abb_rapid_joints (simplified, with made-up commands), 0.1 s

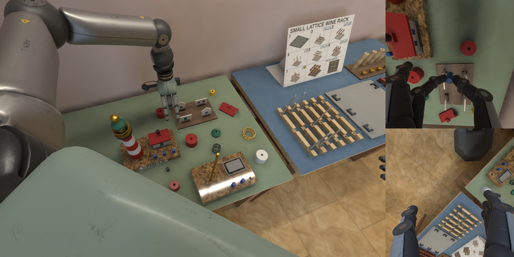R joints -18 129 22 122 -68 30 52, 424 -367 1166, 0 0 -100, 0 100 0, 126, tips 0 -75 145, 23 74 147, 0 74 147, -23 74 147. L joints 95 50 -115 88 -70 7 -14, 538 347 930, -5 -3 -100, 79 61 -6, 9, tips 0 14 145, 23 -79 145, 0 -13 146, -23 -88 140. Torso joints 819. Base. Head 26 57. Camera 118 30 1532, 48 24 -84, 43 -90 0
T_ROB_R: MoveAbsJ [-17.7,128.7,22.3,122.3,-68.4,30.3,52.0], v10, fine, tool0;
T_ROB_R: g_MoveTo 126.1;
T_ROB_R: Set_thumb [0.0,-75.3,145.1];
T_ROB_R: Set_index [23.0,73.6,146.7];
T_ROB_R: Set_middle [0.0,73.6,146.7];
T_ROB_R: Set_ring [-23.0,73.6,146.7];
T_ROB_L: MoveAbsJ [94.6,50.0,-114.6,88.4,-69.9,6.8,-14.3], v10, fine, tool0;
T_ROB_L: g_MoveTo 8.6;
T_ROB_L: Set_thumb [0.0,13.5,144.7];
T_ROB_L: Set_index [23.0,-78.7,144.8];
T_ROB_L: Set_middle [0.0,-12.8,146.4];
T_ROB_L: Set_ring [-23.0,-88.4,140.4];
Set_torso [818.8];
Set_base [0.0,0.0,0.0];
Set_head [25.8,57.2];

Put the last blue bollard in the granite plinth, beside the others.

T_ROB_R: MoveAbsJ [-17.5,128.7,22.3,122.3,-68.5,30.4,51.9], v10, fine, tool0;
T_ROB_L: MoveAbsJ [95.2,44.2,-113.9,91.7,-70.5,7.0,-8.8], v400, fine, tool0;
T_ROB_L: g_MoveTo 0.0;
T_ROB_L: Set_thumb [0.0,5.0,141.0];
T_ROB_L: Set_index [23.0,-78.6,144.7];
T_ROB_L: Set_middle [0.0,1.1,140.5];
T_ROB_L: Set_ring [-23.0,-89.0,140.3];
Set_torso [817.7];
Set_base [-0.1,0.1,0.0];
